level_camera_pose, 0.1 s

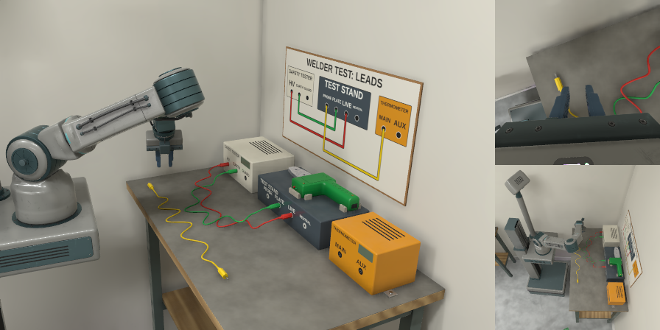R -262 587 1512, -9 92 37, 98 2 20, 26. Base. Camera 1482, 0 36 93, 100 -1 0
R435647628491592537598502520026 B500500500

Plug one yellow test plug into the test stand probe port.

R429648625486593535593500536026
